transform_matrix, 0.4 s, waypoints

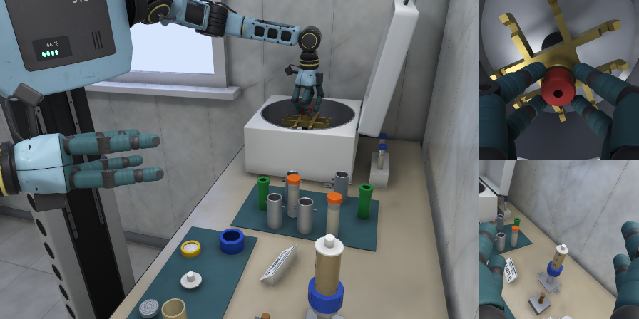R 518 -131 401, 40 91 -10, 89 -36 29, 112, tips 19 -66 131, 19 66 131, -19 66 131, -19 -66 131. L 273 656 179, 0 0 -100, 6 100 0, 24, tips 18 20 131, 19 -20 131, -19 -20 131, -19 20 131. Base. Camera 903 -361 602, -61 65 -45, 75 66 -5
right matrix: -0.228 0.886 0.405 0.518 0.210 -0.361 0.909 -0.131 0.951 0.292 -0.104 0.401; gripper: 0.112; thumb: 0.019 -0.066 0.131; index: 0.019 0.066 0.131; middle: -0.019 0.066 0.131; ring: -0.019 -0.066 0.131
left matrix: -0.998 0.064 -0.001 0.273 0.064 0.998 0.001 0.656 0.002 0.001 -1.000 0.179; gripper: 0.024; thumb: 0.018 0.020 0.131; index: 0.019 -0.020 0.131; middle: -0.019 -0.020 0.131; ring: -0.019 0.020 0.131
base: 0.000 0.000 0.000

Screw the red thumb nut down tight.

right matrix: -0.229 0.885 0.405 0.518 0.209 -0.361 0.909 -0.131 0.951 0.293 -0.103 0.401
left matrix: -0.568 -0.823 -0.003 0.273 -0.823 0.568 -0.002 0.655 0.004 0.001 -1.000 0.179; thumb: 0.019 0.020 0.130; index: 0.019 -0.021 0.131
